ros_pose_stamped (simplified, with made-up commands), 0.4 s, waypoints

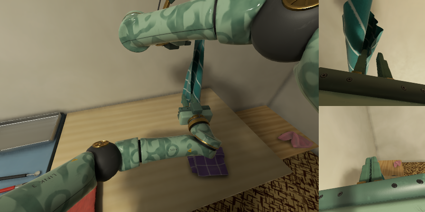R 619 -121 1291, 52 -85 -11, -85 -52 0, 2. L 581 -115 1055, 99 11 5, -11 99 0, 24. Base. Head 0 42. Camera 142 0 1404, 74 0 -67, 0 -100 0
right_pose: {position: {x: 0.6192, y: -0.1207, z: 1.2912}, orientation: {x: 0.651, y: -0.363, z: 0.581, w: 0.327}}
right_gripper: {position: 0.0018}
left_pose: {position: {x: 0.5814, y: -0.1154, z: 1.0549}, orientation: {x: -0.036, y: 0.687, z: 0.041, w: 0.725}}
left_gripper: {position: 0.0238}
base: {forward: 0.0000, left: 0.0000, turn_left: 0.000}
head: {pan: 0.001, tilt: 0.732}

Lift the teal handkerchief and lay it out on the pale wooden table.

right_pose: {position: {x: 0.6195, y: -0.1206, z: 1.2911}, orientation: {x: 0.651, y: -0.363, z: 0.581, w: 0.327}}
right_gripper: {position: 0.0000}
left_pose: {position: {x: 0.5728, y: -0.1142, z: 1.0200}, orientation: {x: -0.036, y: 0.687, z: 0.040, w: 0.724}}
base: {forward: -0.0001, left: 0.0000, turn_left: 0.000}
